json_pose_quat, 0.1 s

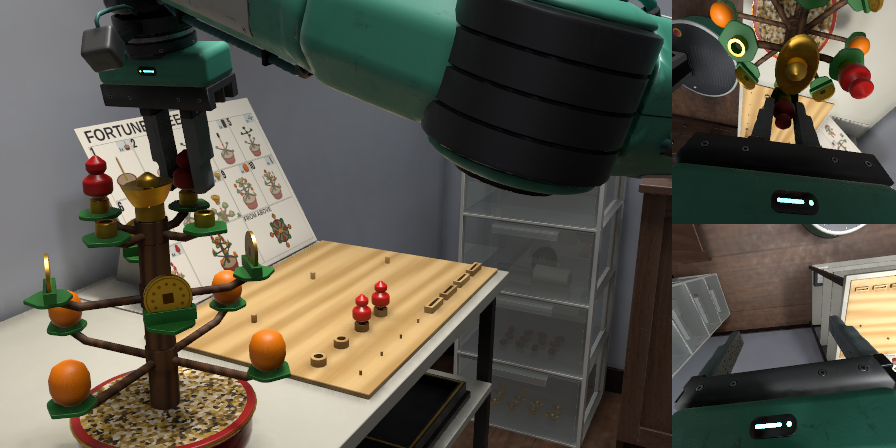R 410 -407 343, 0 0 -100, 0 100 0, 110. L 596 444 280, 0 -21 -98, 100 2 -1, 24. Base. Camera 185 998 431, 41 -87 -28, -91 -42 -1
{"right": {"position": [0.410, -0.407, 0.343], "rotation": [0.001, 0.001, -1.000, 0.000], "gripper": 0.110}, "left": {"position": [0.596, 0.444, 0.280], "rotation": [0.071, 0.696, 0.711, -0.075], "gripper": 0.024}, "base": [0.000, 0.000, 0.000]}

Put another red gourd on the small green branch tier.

{"left": {"position": [0.595, 0.443, 0.279], "rotation": [0.071, 0.696, 0.710, -0.076], "gripper": 0.042}}
